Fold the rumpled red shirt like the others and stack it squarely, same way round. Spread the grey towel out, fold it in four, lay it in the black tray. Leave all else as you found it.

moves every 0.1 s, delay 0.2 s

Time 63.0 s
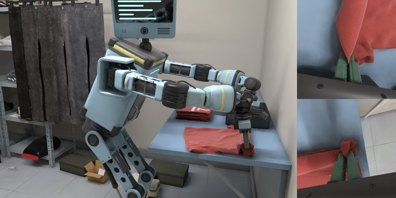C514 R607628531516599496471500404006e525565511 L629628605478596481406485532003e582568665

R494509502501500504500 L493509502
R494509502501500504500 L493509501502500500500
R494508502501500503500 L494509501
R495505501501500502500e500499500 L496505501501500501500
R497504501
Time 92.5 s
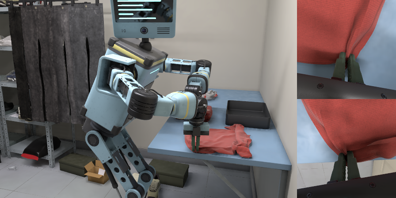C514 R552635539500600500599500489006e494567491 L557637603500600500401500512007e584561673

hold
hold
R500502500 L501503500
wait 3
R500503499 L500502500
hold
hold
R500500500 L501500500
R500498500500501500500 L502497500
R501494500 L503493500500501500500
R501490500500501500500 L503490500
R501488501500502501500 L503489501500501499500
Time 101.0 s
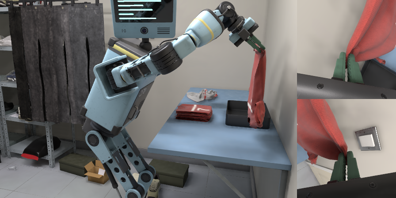C514 R614522531574566490561427469006e516528508 L633522594568566468432573507006e574514680

hold
hold
hold
hold
hold
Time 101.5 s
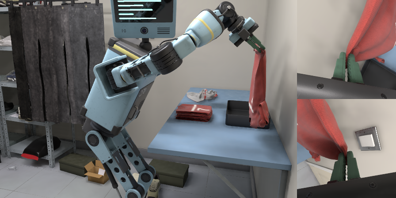C514 R614522531574566490561427469006e516528508 L633522594568566468432573507006e574514680

hold
hold
hold
hold
hold
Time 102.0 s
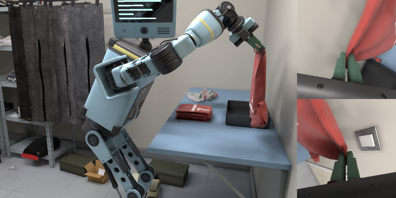C514 R614522531574566490561427469006e516528508 L633522594568566468432573507006e574514680

hold
hold
hold
hold
hold
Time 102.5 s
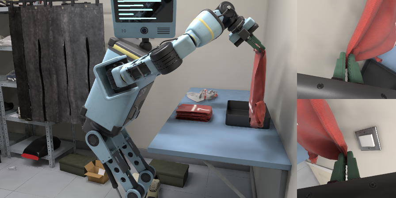C514 R614522531574566490561427469006e516528508 L633522594568566468432573507006e574514680

hold
hold
hold
hold
hold
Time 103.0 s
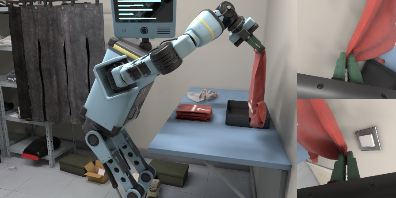C514 R614522531574566490561427469006e516528508 L633522594568566468432573507006e574514680

hold
hold
hold
hold
hold
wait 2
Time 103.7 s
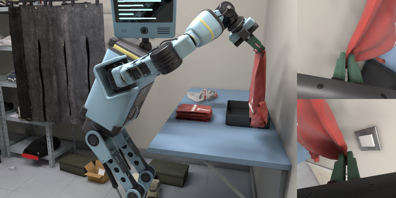C514 R614522531574566490561427469006e516528508 L633522594568566468432573507006e574514680

hold
hold
hold
hold
hold
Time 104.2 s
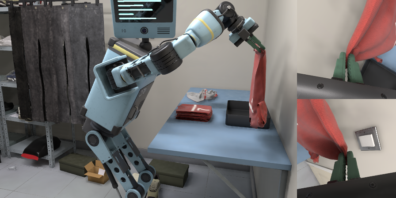C514 R614522531574566490561427469006e516528508 L633522594568566468432573507006e574514680

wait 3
R499507499500500501500 L499507499501500501500
R498515498500500502500 L498515499501500502500
R495524497500500504500 L495524498502501504500e503505502
R493529497500500505500 L493528499503501505500
R491531498500499506500 L491529500503501505500
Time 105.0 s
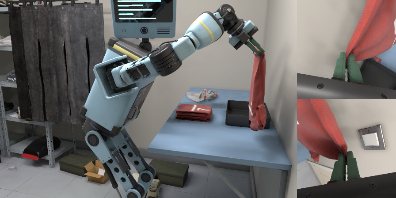C514 R613528530572569490563429469006e515531506 L632528594565569469430571509006e575515680

R489529501500499506500 L489529501503501505500
R487527503500499506500 L487527503503501505500
R484525505500499507500e492504493 L484524505504501505500
R480524505500499507500 L480524506504501505500
R477522506500499506500 L477523506503500505500
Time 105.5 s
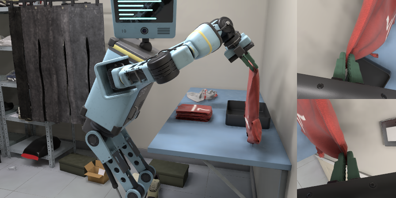C514 R607542531565575491570436470006e513536503 L626542594559576472424564514007e577519682

R475523507500500506500 L476522507503500506500e501502508
R475521508500500506500 L475521507503501506500
R475522508500499506500 L475522508504501505500
R476522508500499506500 L476522508504501505500
R477523507500500506500 L477523507504500505500
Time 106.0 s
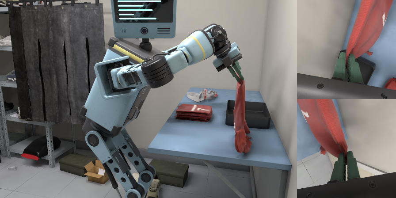C514 R593556535555583491578445471006e506540497 L612556599550583477418555519007e579522687

R478522506499500506500 L478523507504500504500
R478522507499499506500 L478522506504500504500
R477522507499499506500 L478522506504500504500e501502501
R477522506499500506500 L477522506504501504500
R478522507499500506500 L477522507504501504500
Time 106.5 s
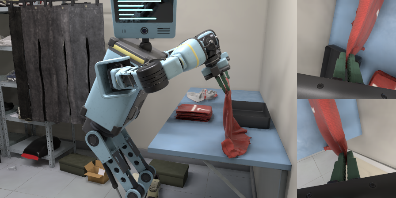C514 R580568539546588490584453473006e502544494 L600568602544588483415547523006e580525688

R478522507499500505500e494503497 L478523507504500504500
R478522507500500505500 L478522507504500504500
R477522507500500505500 L477521506503500504500
R477522506500500505500 L478522506503500504500
R478522506500500505500 L478522507502500504500
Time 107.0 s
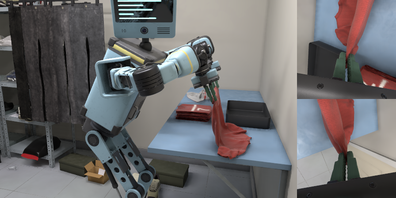C514 R568580543538592489588461473006e498547492 L587580606537592489412539526006e581528688

R478522507501500505500 L478522507502500505500
R477522507501500505500 L478523507502500505500e502506499
R477522506501500505500 L477523507502500505500
R478522506501500505500 L477521506501500505500
R478522507502500505500e493506497 L478522506501500505500
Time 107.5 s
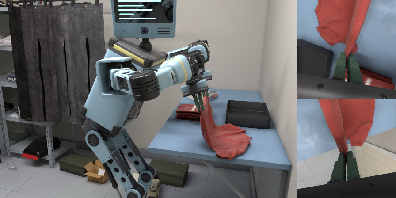C514 R556593546529595490591469473006e495552490 L575592610529595492409530528006e582532687

R478523508502500505500e493504497 L478523507501500505500
R478521507502499505500e493508497 L478521506501500505500
R482517505502500504500e494508498 L482517504501500504500
R487513503501500502495 L488513503
R494506502501500501500 L494506502500500501500
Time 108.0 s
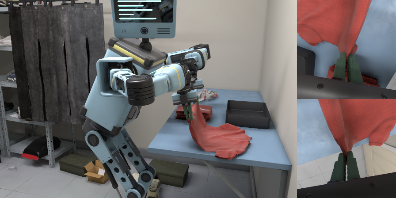C514 R544604550521598493593478472006e491556489 L563604613521598494406522528006e584538685

L498502501500500501500
hold
hold
hold
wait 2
R496504501500500502500 L497504502501500502500
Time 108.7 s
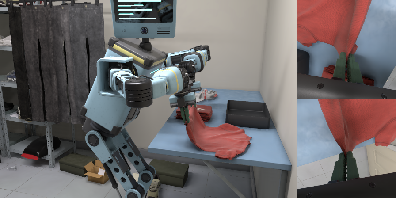C514 R543606550520598494594479472004e490556489 L562605613520598494406521528006e584539685

R492508502501500504500 L493508503501500504500
R488513503502500507500 L489513504502500506500
R485516504502500509500 L486516505502500508500
R484517505503500509500 L484517505502500509500
R484517505503500508500 L484517506502500509500
R483517505502499508500 L484517505503500508500
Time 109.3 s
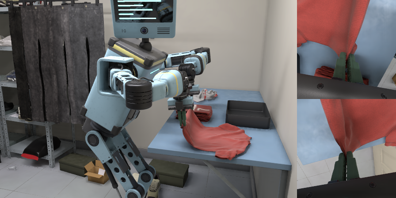C514 R538611551511599496595488471004e490558489 L557611615511599497405512528006e585543685

R483517505502499508500 L484517505503500507500
R483517505502500508500 L483517505502500507500
R483516505502501507500 L483516505502500507500
R483515505502500506500 L483515505502500507500
R483515505502500506500 L483515505501500506500e500511499
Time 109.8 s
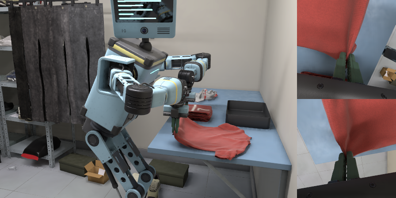C514 R528621554494600501596506471004e490564489 L547621618495600502404495528006e586554684

R483515505502500506500 L483516505501500506500
R483516505502500506500e499505501 L483516505502500506500
R484516504502500506500 L484516505502500506500
R485516504502500506500 L486516505502500506500
R488514504501500505500 L489513503501500505500
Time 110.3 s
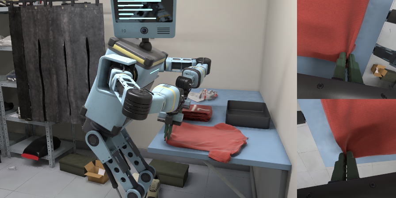C514 R519629557484599505594517472004e489568489 L538629621483598505406483528006e586561683

R492510503501500504500 L492510502501500503500
R496505501
L499502500500500501495
L500500500
hold
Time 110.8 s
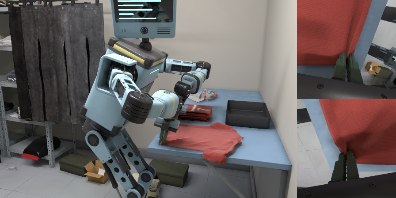C514 R514635559477597507593524472004e488570489 L533635623477597507407476528005e585565683

hold
hold
R500501500500500500515 L500500500500500500514
R500501500500500500509 L500500500500500500510
hold
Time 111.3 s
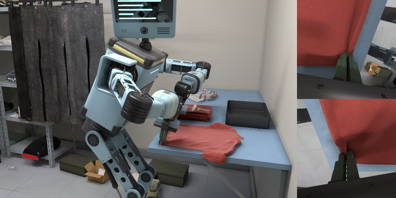C514 R514635559477597507593524472007e488570489 L533635623477597507407476528012e585565683

R500501499
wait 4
R501501499500500500514 L500500500500500500513
hold
hold
hold
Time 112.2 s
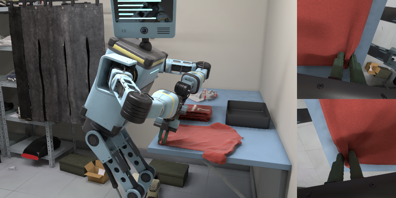C514 R514634559477597507593524472021e488570489 L533635623477597507407476528026e585565683

R500502500499500500514 L500500500500500500514
hold
R501504499500500500500
hold
hold
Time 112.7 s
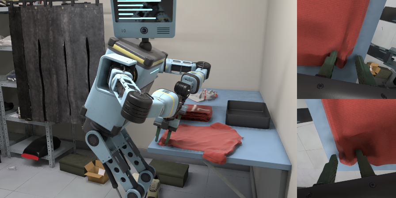C514 R514634559477597506593524472039e488570489 L533635623477597507407476528040e585565684

hold
hold
L501501499
hold
L501501499
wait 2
R504497498500500501504 L503493499500500499503
R509489497500501501508 L505485499500500499506
R514479496 L507476499500499499500
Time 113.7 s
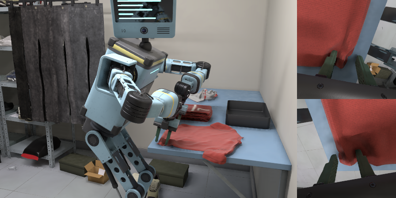C514 R515633558477597506593524472043e488570489 L534634622477597507407476528041e585565683

R516472495501502501504 L508470499500498499505
R516472495 L509470499500498498500e501477504
R514476496500503500504 L508475498500498498504
R513479497499503500500 L508479498500497498500
R512481497499503500504 L508481499500497499504
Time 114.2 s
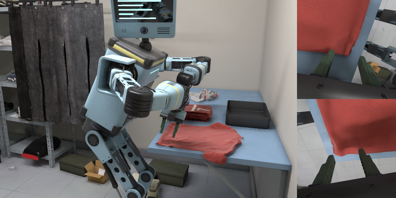C514 R522620556477597508592525469055e490564489 L538619622480598505405480525055e586554685

R511482497499504500500 L508482499500496498500
R510482497499505500505e504489501 L507483500500495498504
R511482498499506500500e505489501 L507482499500495498500
R511483498499506500504e505491501 L507483499500495499504
R511484498499506500500 L507483499500494498500
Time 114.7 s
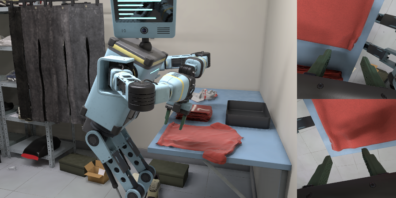C514 R528610555477597508589524461064e493559490 L542609621483599504403483517063e586548688

R510484498499507500504 L507484500501493498504
R510484498499508500500 L507484500500492498500
R510485498499508500504 L507485499500492498504e498486505
R510485499498509500500 L507485500501491498500
R509486499498510499504 L507486500501490499504
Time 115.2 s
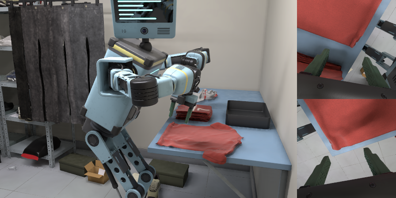C514 R534601553478597510583523449076e496555491 L546600621487599502401487504075e585542690

R509486499498510499500 L507486500500490499500
R509486499498510499504 L506486500500490498504
R509487500498512500500 L506487500501488498500
R508488500497513500504 L506489500501487498504
R508489500497513499500 L506489500500487498500
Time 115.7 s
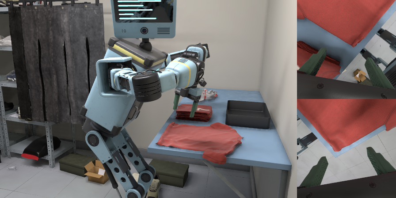C514 R539593553481598510571520432084e498551492 L550592621489599501402490483083e583536692

R508489500497513499504 L506489500500487498505
R507490500497514499500 L506490500501486498500
R507491500497514499504e503489503 L506490500501485498504
R507492500497515499500 L506492501501484499500
R506492501497516499504 L505492501501484498504
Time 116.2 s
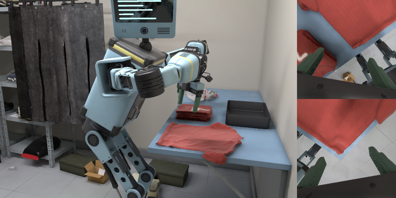C514 R543588553485599508551515415096e500547493 L553587621493600500409494458096e582531694

R506493502496516499500 L505494501501484498500e496488504
R505493501496517499504 L505494501500483498504
R504495501496518499500 L505495502500482498500
R504496502496518499504 L504495502501482498504
R504497502496517499500 L504497501501482499500
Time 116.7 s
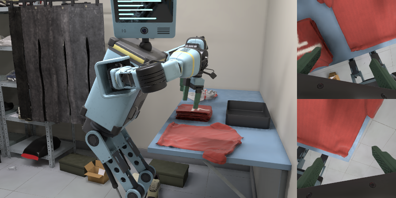C514 R546584554489599505522508403104e502543494 L556583621497600499427497431104e580526696

R503498502496517499500 L504498501501482499500
R502499502497514499500 L503499502501485499500
R501499501498510499500 L502499501500490499500
R500500501499506500500 L501500501500495499500
R500500500 L500500500
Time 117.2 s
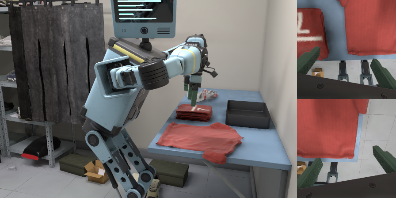C514 R548583555491600502494501400108e504541496 L558582622499600500450500413108e579523696

L500500500500500500500
R500500500
hold
hold
L499500500
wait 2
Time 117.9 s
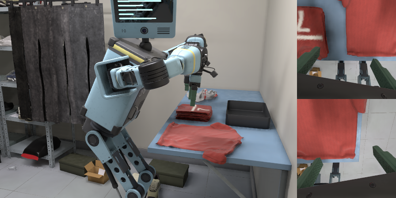C514 R547583555491600502492501400108e504541496 L558582622500600500452500412108e579523696

hold
R497501507 L505502500500498500497
R493503516500501500487e505494504 L512505499500497500487
R489506525500503500500 L518508499500496500500
R487507531500504499480 L522511498500495500490
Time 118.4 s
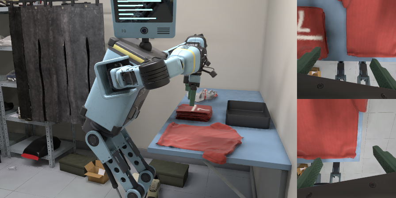C514 R547583557491600502492501400108e504541496 L559582622500600500453500412099e579523696

R486509533500503500500 L524513498500495500500e502506501
R487510533500503500490 L524513497500496500490
R488511533500503500500 L523513497500497499500
R489511533500503500490 L523514497500497499490
R490512533500503500500 L523515496
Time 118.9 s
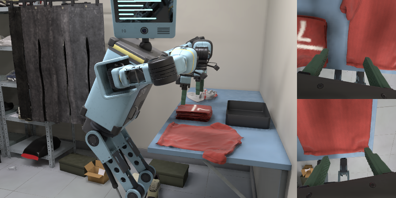C514 R539588575492600501485500401074e515539504 L573590621500600500461500408075e581528697

R491513532501503500494 L522516495499499500493
R493514531501503500500e522499523 L521517495
R494515531500502500496 L521517495500500500496
R494515532500502500500 L521517495
R495517531501503500496 L521518495500502499496
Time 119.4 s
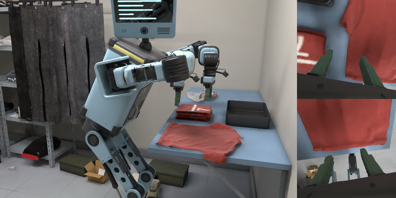C514 R535596593492600501479499402054e528538516 L585599618499600500463500407053e583535695

R496518531 L521519495500503499500e503509493
R496519531500502500496 L520520495500503500497
R497520530500502500500 L520521495499504500500
R498520530501502499496 L520522495499506500496
R498522530501502499500e514510531 L519523494500506500500
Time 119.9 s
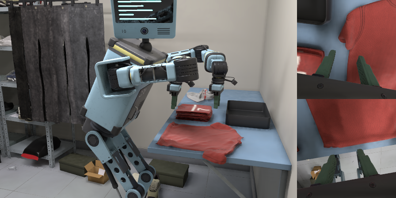C514 R532606610491600501475499403046e540543533 L596609616500600500458500409046e585541691

R499522529500502500500e512508531 L518523494500506499500
R500519523e509510524 L514519496500506499500
R501514516501501500500 L511513497500505500500
R500507508 L505508499
L502501499500500499497
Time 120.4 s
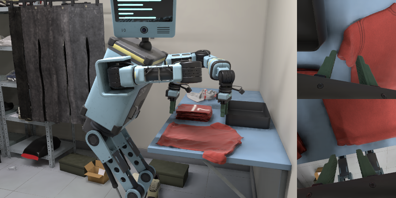C514 R532617623491600502472499404042e545549547 L605620613499600500448500415042e585548686

R500500500
hold
hold
hold
R501503500500500499497 L500502500
R502507500499500499495 L501504499
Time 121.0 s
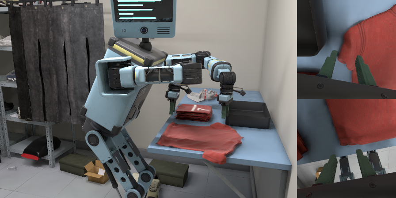C514 R532617624492600502472500404042e546549548 L605621613500600500448500415039e585548685

R502511500499500498500 L502507499
R504513500500500498497 L502509499500501500497
R504514499500500498500 L502510499
R504514499499500498500 L503511499499500500500
R504514500499500498500 L503511499
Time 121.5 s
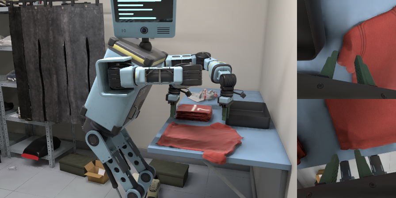C514 R534623624495600502471500404034e546552548 L606624612500600500447500415036e586551684

R504515500499500497496 L502510500
R504515499 L502510499
R504514499500500498500 L502510499500500500497
R504511499500500498500 L502508499
R502508500 L502505499
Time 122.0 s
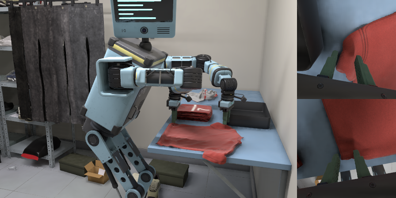C514 R536631624499600500471500404030e546556550 L607630612500600500447500415036e586555683

R501504500500500499497
R500501500500500499508e501496502 L500501500
Le500497499
hold
hold
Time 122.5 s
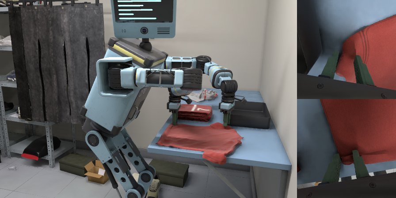C514 R537633623501600500471500404028e547556551 L608632612500600500447500415033e586556683

R500501500
hold
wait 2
R500501500 L500501500
L500502500
R500501500 L500503500
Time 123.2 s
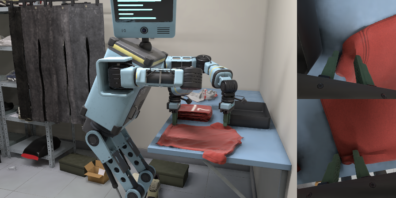C514 R537633624501600500471500404028e547555551 L608632612500600499447500415033e586555683

R500501500 L500503500
R500502500 L500503500
L500503500
L500503500
R500501500 L500503500
